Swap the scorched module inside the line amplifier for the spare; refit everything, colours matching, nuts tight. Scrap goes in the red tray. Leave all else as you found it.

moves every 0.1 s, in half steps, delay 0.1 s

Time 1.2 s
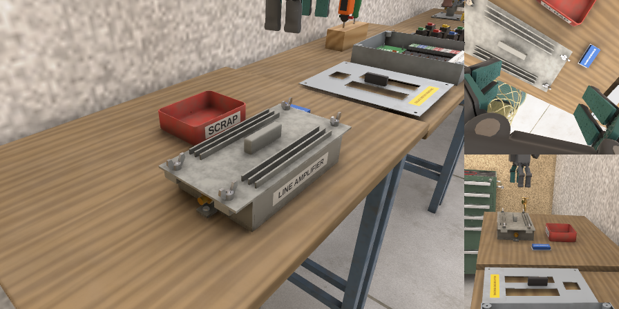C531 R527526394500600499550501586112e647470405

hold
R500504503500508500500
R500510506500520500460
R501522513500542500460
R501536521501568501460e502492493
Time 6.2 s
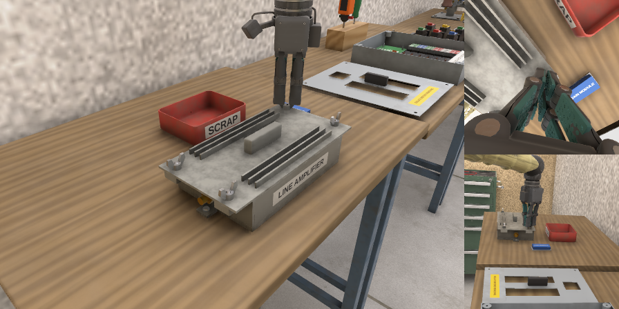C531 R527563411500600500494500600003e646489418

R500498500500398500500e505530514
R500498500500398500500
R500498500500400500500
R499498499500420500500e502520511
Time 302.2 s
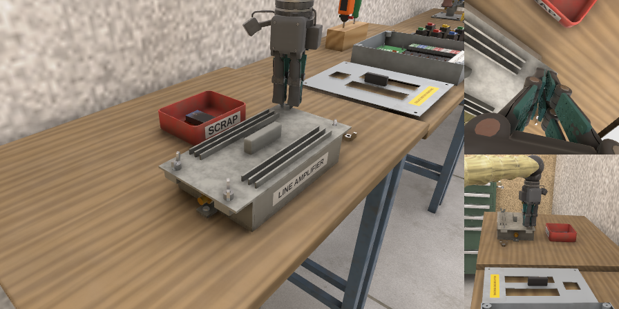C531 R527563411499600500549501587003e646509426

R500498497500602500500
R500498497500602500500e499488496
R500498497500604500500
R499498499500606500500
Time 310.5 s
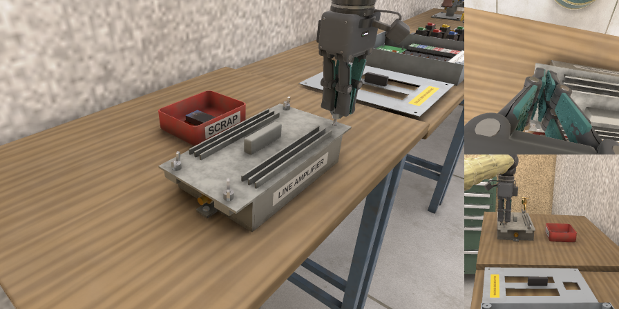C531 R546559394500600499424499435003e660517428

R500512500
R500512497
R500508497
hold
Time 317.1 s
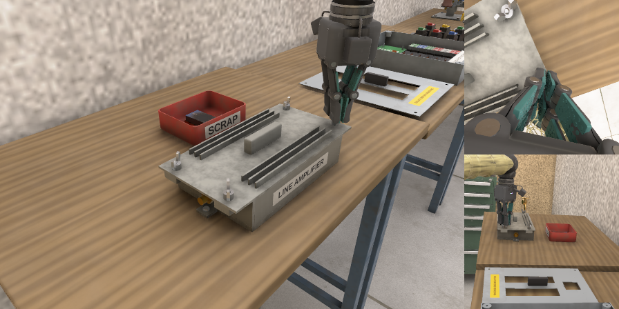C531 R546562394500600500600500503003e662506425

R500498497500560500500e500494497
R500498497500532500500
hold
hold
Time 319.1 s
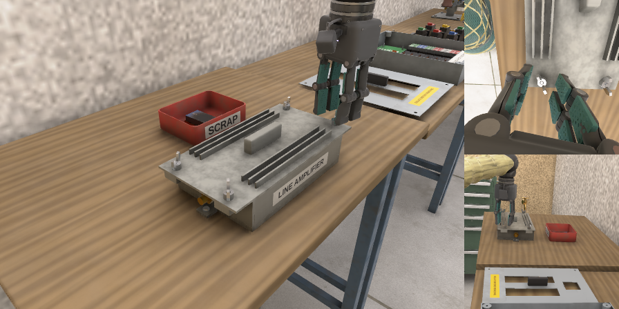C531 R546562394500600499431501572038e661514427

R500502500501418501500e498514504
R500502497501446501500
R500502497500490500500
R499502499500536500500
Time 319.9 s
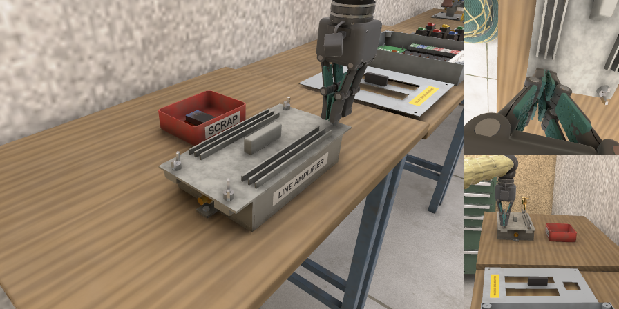C531 R546562394499600500450500587003e662513427

R499502499500604500500e500490497
R499502499500602500500
R499502499500606500500e500490497
R499502499500606500500
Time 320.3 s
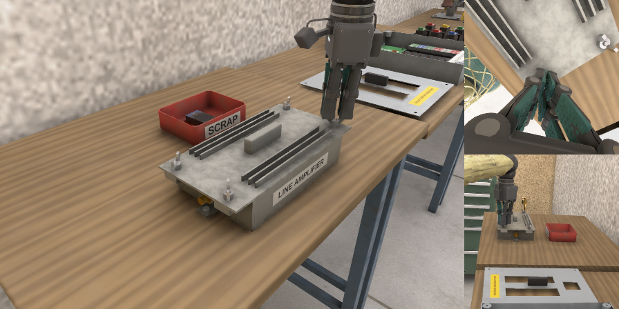C531 R546562394500600500517500599003e662511426

R499502499500602500500e503490497
R499502499500602500500
R499502499500604500500
R499502499500604500500e506490497
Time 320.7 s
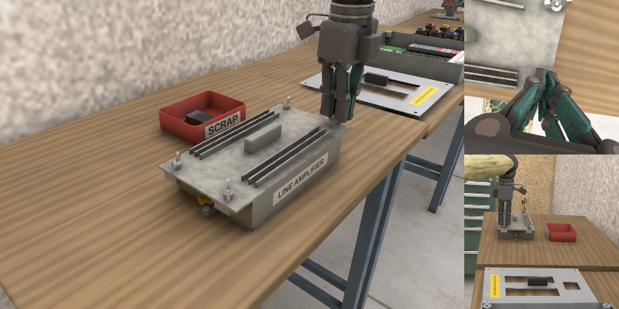C531 R546562394500600500582500558003e662508425

R499502499500604500500
R499502499500598500500
R499502499500582500500e503492497
R499500499500556500532
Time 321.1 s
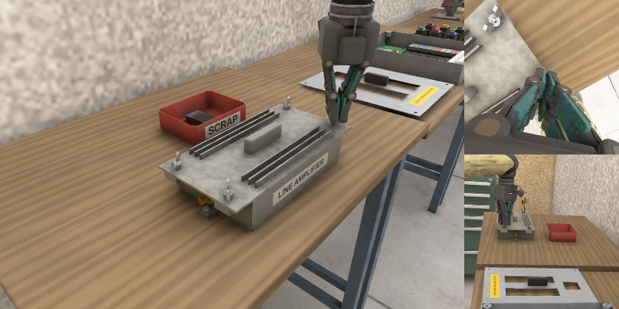C531 R546562394500600500599500486003e662505424

R499500499500510500500
R500498497501464501500
R501496499501428501500e501512504
R500494500500406500500
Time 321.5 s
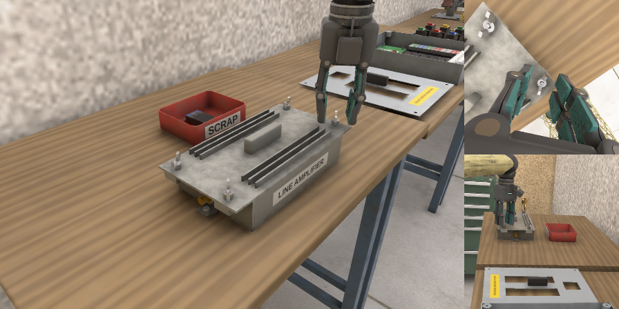C531 R546562393500600500600500490038e662505424

R500498500499398499500e497516506
R499498499500398500500
R499500499500398500500e497516506
R501500499500398500500
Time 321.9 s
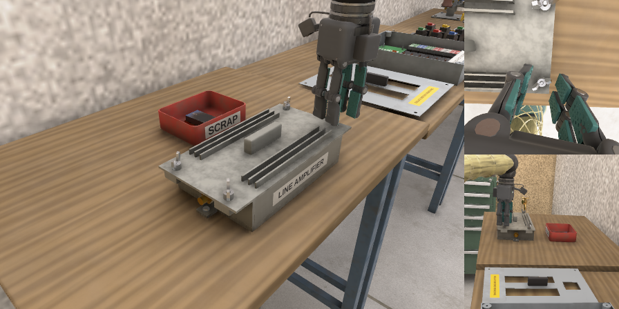C531 R546561394499600500578501562038e662508425

R500500500500398500500
R500498500500398500500e497516506
R499500499500396500500
R499500499500396500500
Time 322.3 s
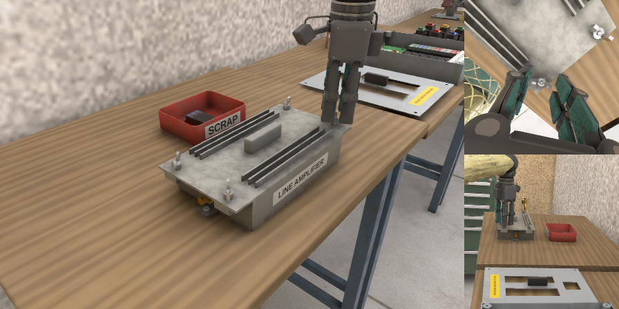C531 R546561394500600499502501600038e662512427

R500498497500396500500e498512504
R500498497500398500500
R500504500500398500500
R500504500500402500462e498514504
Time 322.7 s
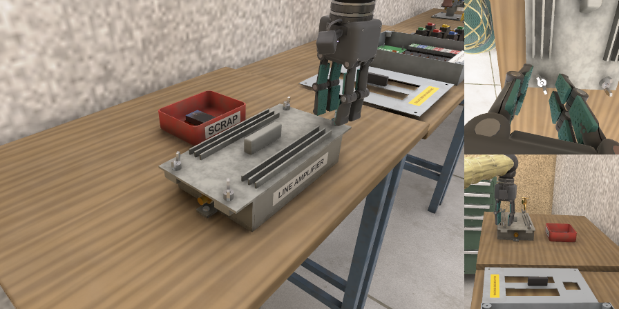C531 R546561394500600499437500578038e661514427

R500502497500420500500
R499502499500446500500
R500500500500492500500
R500500500500536500500
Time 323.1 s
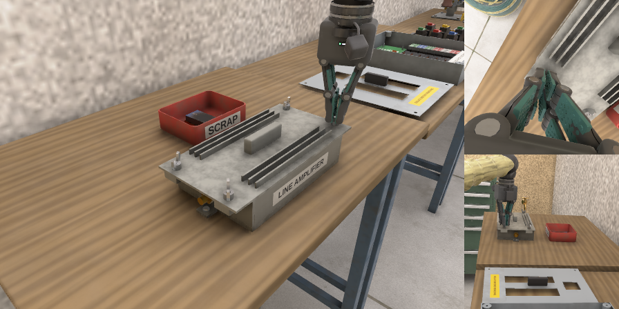C531 R546562394500600499408500538004e661515428

R500500500500570500500e501496499
R500500500500594500500
R500500500500602500500e503492497
R501500499501602499500
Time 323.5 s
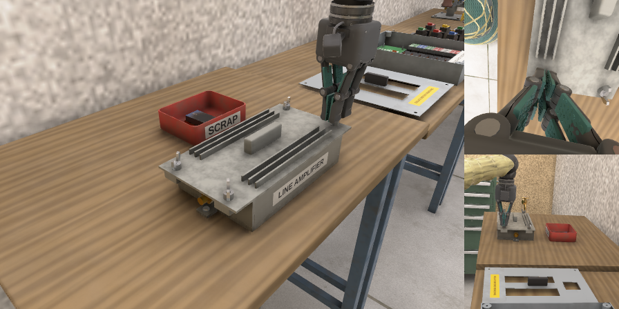C531 R546562394500600499442500582003e661514427

R501500499501604499500e500490497
R500500497500602500500
R500500497500602500500
R500500497501602499500e500488497
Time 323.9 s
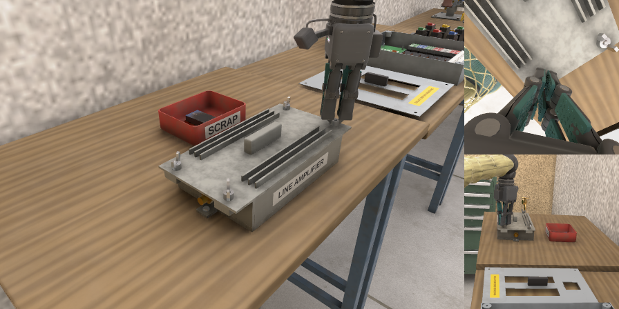C531 R546562394499600499517501599003e662512427

R500500497500604500500
R500500497500604500500
R500500497500602500500e502488496
R500500497500602500500
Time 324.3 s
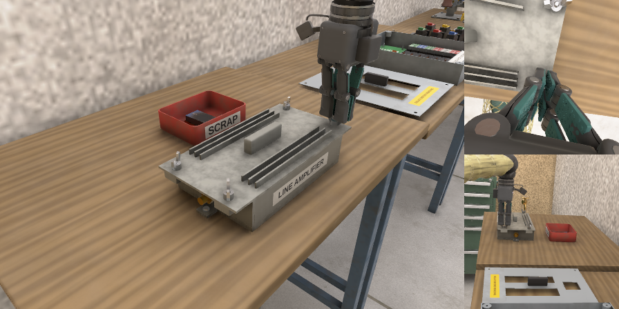C531 R546562394500600500587500550003e662508425

R500500497500604500500e502488496
R500500497500600500500
R500500497500580500500
R500500497500560500500e500494497
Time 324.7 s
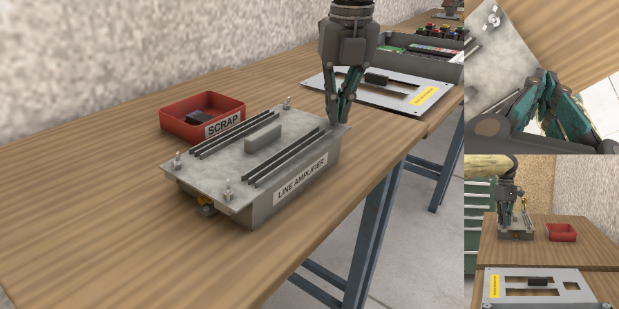C531 R546562394500600500599500487003e662506424

R500500497500532500500
R500500497500510500500
hold
hold
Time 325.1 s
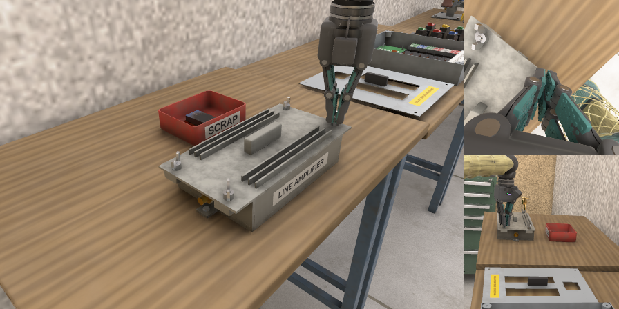C531 R546562394500600500594500466003e662505424

R499498499500476500532
R499498499500452500500
R499496499500426500500e500512506
R500496497500406500500
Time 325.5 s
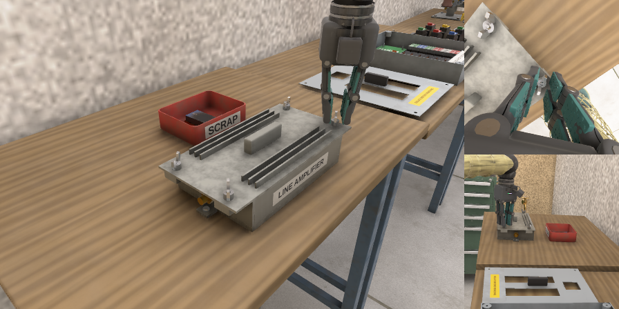C531 R546562394500600500600500499039e662506425

R500498500500398500500e500516506
R500498500500398500500
R500500500500398500500e497516506
R499500499500396500500
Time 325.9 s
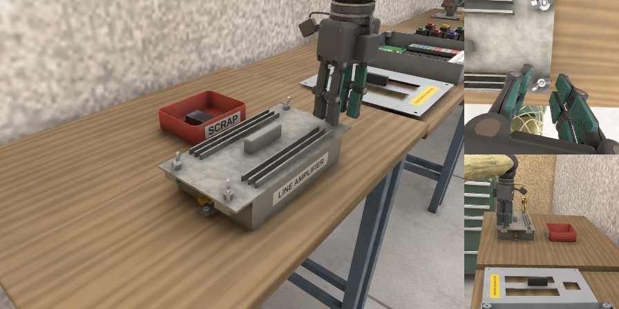C531 R546562394499600500572501570038e662509426

R499500499500398500500e496514504
R501498499500398500500
R501498499500396500500
R500500497501398499500e496510504
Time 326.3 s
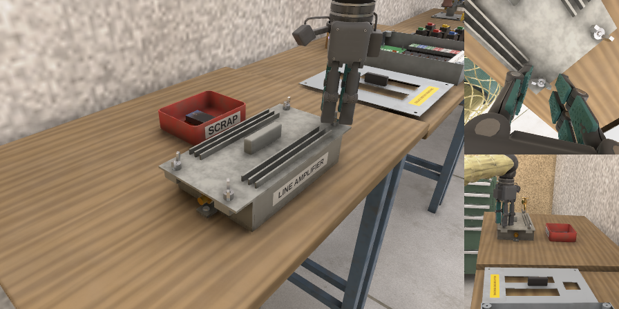C531 R546561394499600499512501599038e662511426

R499500499501396499500
R499500499500396500500e497516506
R500502500500396500500
R500504500500400500462
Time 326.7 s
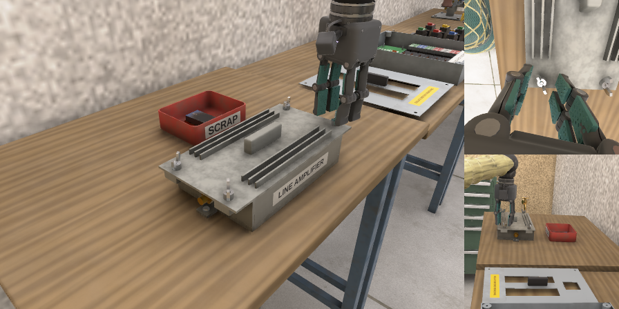C531 R546562394500600500430500571038e661514427

R499502499500420500500
R500502497500446500500e500512503
R501500499500492500500
R500500500500536500500
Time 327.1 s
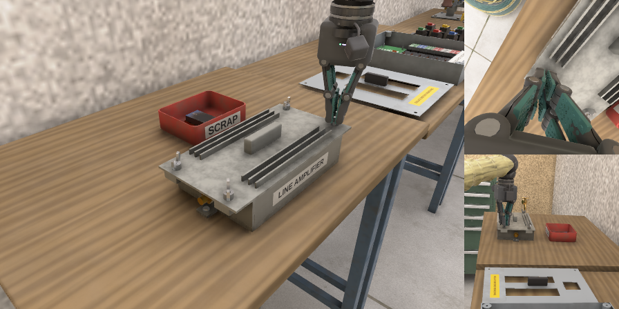C531 R546562394500600500408500540003e661516428

R500500500500570500500
R500500500500594500500e501494499
R500500500500602500500
R500500500500604500500
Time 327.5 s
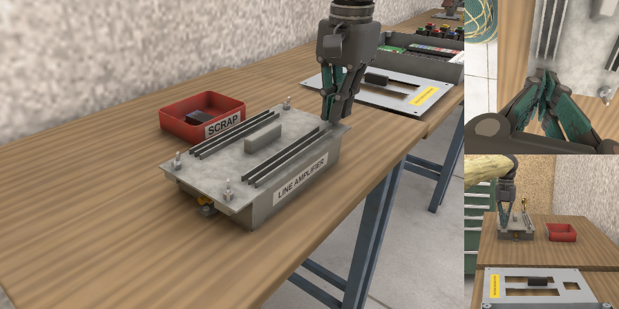C531 R546562394500600500451500587003e661514427

R500500500500602500500e503490497
R500500500500602500500
R501500499500604500500
R501500499500604500500e502490496
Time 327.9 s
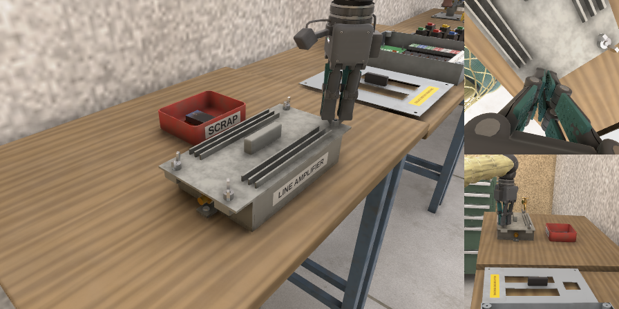C531 R546562394500600499527501596003e662511426

R501500499500602500500
R500500497500604500500e502490496
R500500497501604499500
R500500497500602500500e502488496
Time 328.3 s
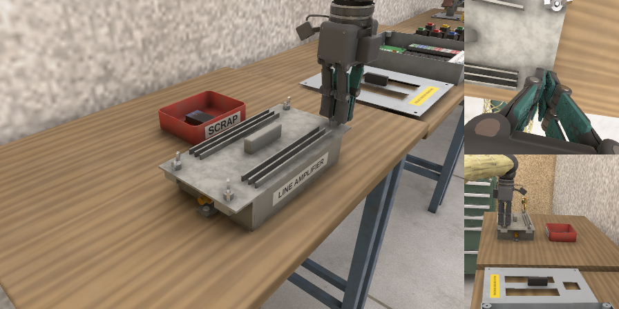C531 R546562394500600500582501557003e662509426

R500500497500602500500
R500500497500600500500e502488496
R500500497500582500500
R500500497500556500532
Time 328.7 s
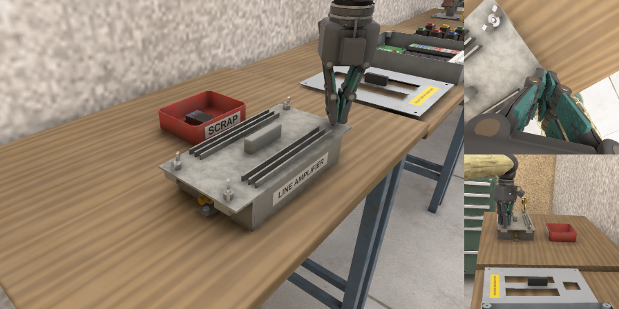C531 R546562394500600500598500480003e663506424

R499500499500510500500
R499498499500466500500
R500496500500428500500e500514506
R500494500500406500500
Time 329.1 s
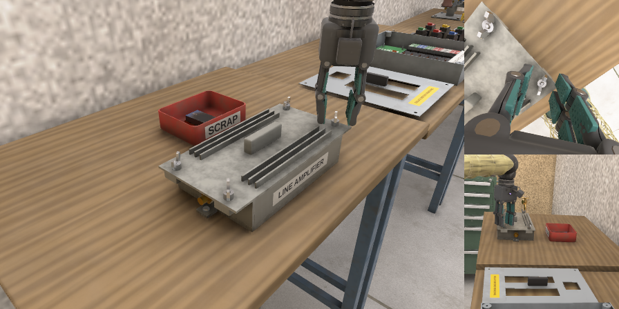C531 R546562394500600500600500499038e662506425

R500496500500400500500e497516506
R500498497500396500500
R500500497500398500500
R500500500500398500500e496514504
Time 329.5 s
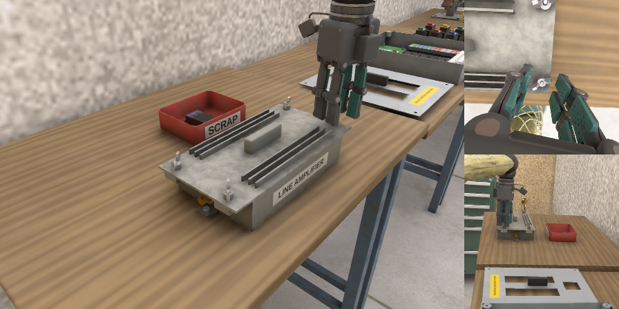C531 R546562394500600499578501562038e662509425

R500500500500398500500
R500500500500398500500e497516506
R499498499500398500500
R499500499500396500500
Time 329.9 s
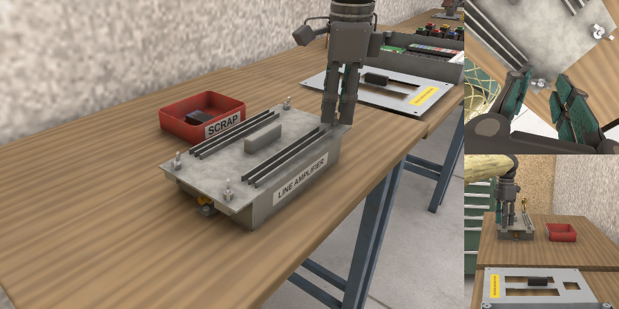C531 R546562394500600499502501600038e662512427

R499500499500396500500e498512504
R500500497500396500500
R501502499500398500500e498514504
R500502500500402500462
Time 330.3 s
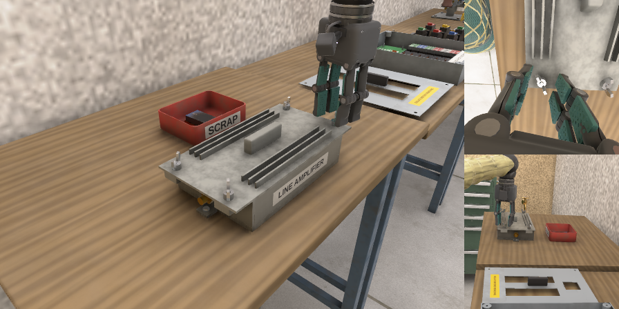C531 R546562394500600499438500578038e661514427

R500504500500420500500
R499502499500446500500
R500500497500492500500e501506501
R500498497501536501500e500504500
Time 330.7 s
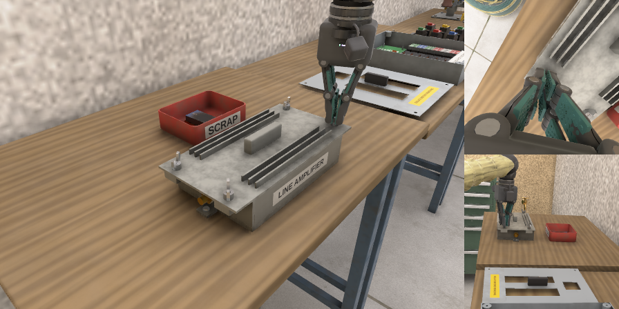C531 R546563394500600499409500541003e661516428

R500498497501570501500
R499498499500592500500
R499498499500602500500e500490497
R499498499500602500500
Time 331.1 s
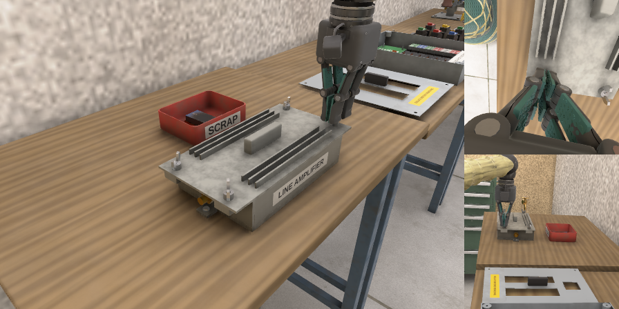C531 R546563394500600500442500582003e661514427

R499498499500604500500
R499498499500604500500e502488496
R499498499500604500500
R499498499500602500500e500490497
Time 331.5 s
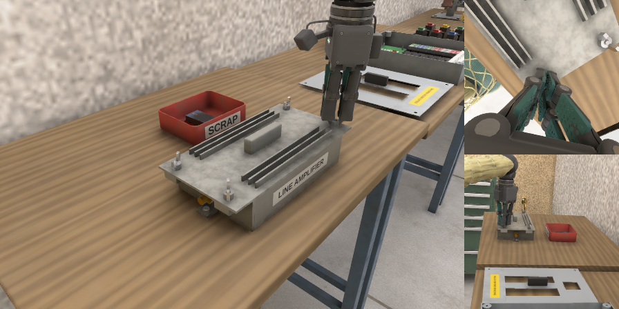C531 R546563394500600500527501596003e662511426

R499498499500602500500
R499498499500604500500
R499500499500604500500e502488496
R499500499500604500500
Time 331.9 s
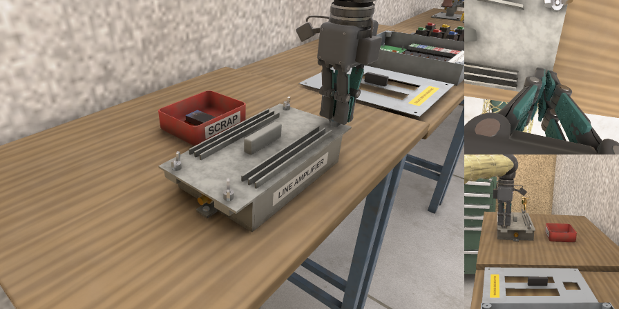C531 R546563394500600500587500550003e662509425

R500500500500604500500e502490496
R500500500500602500500
R500500500500584500500
R500500500500562500500e500494497
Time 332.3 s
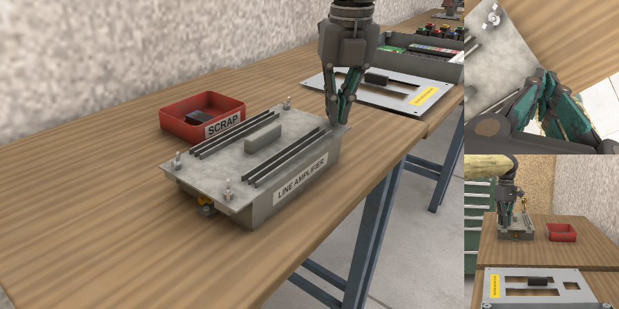C531 R546563394500600499599500488003e662506425

R499500499500536500500
hold
hold
R500500500500506500524
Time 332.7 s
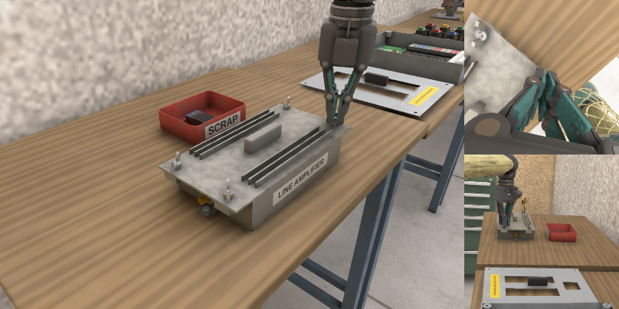C531 R546563394500600499595500469003e662506424

hold
hold
hold
R500496497
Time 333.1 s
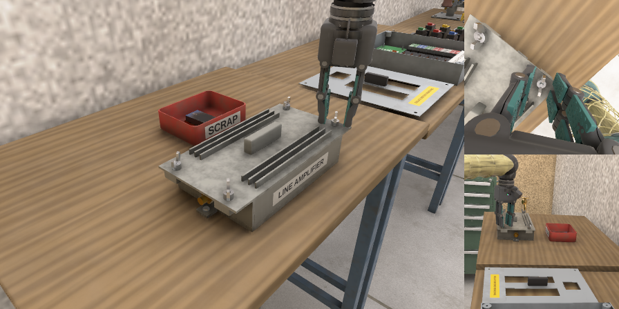C531 R546563394500600499594500467030e663506424

R502482496
R504466496500500500530
R507440493
R512420492e507478490
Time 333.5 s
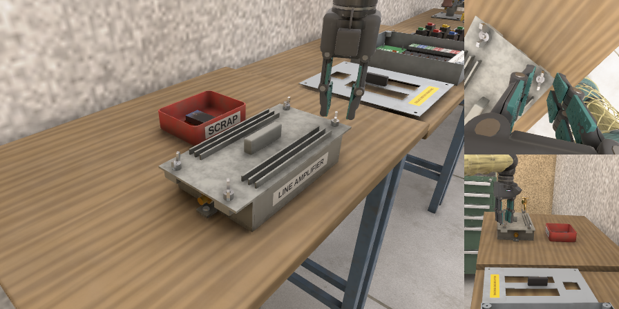C531 R547555393499600499594500467046e664503423

R515412489e507478490
R515416489e506476489
R510434493e505478490
R506456495e500486494
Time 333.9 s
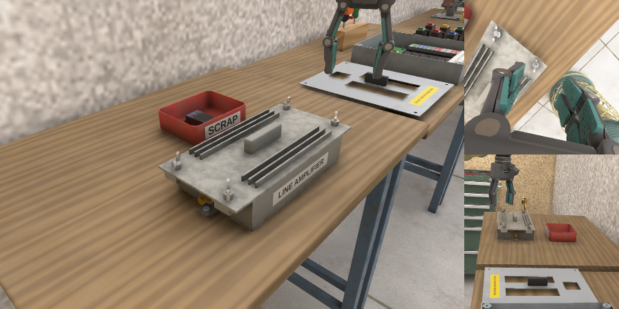C531 R550538391499600499594501467060e666498421

R501480499
R500496500
hold
hold
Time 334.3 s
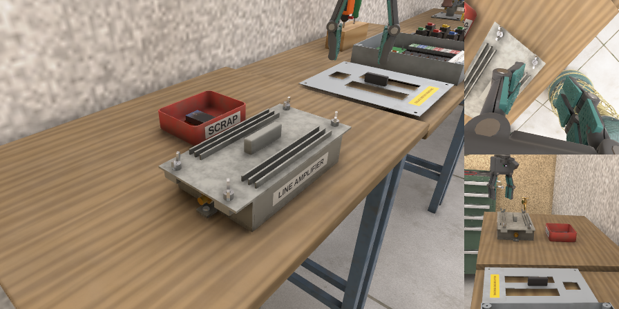C531 R551535391500600499594500467060e665497421

R500498497
hold
hold
hold
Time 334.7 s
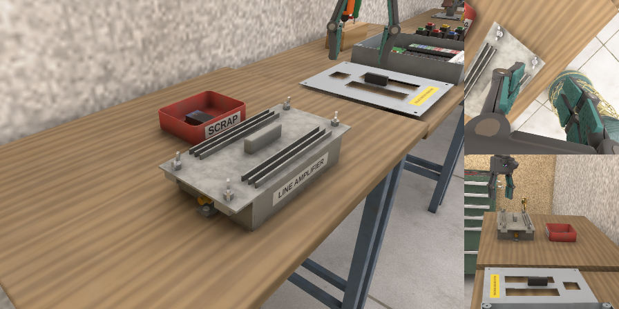C531 R551535391500600499594500467060e665497421

hold
hold
hold
hold
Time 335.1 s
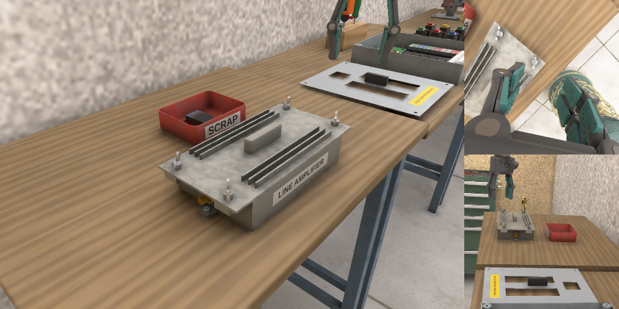C531 R551535391500600499594500467060e665497421

done
